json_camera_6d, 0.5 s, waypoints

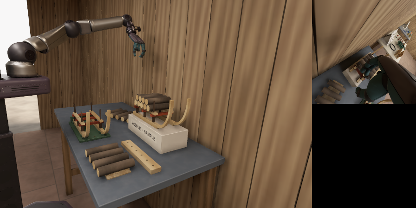R -120 -329 1275, -13 95 30, 80 27 -53, 40, tips 15 19 124, 24 74 125, 7 75 125, -10 40 66, -21 39 60. Base. Camera 465, 4 -97 -24
{"arm": {"position": [-0.120, -0.329, 1.275], "rotation": [0.581, -0.176, 0.795, 0.804, 0.275, -0.527], "gripper": 0.040, "thumb": [0.015, 0.019, 0.124], "index": [0.024, 0.074, 0.125], "middle": [0.007, 0.075, 0.125], "ring": [-0.010, 0.040, 0.066], "little": [-0.021, 0.039, 0.060]}, "base": [0.000, 0.000, 0.000]}

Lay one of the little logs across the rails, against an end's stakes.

{"arm": {"position": [-0.125, -0.145, 1.317], "rotation": [0.580, -0.176, 0.795, 0.804, 0.276, -0.526], "gripper": 0.040, "thumb": [0.015, 0.019, 0.124], "index": [0.024, 0.075, 0.125], "middle": [0.007, 0.075, 0.125], "ring": [-0.010, 0.040, 0.066], "little": [-0.021, 0.039, 0.060]}, "base": [0.000, 0.000, 0.000]}
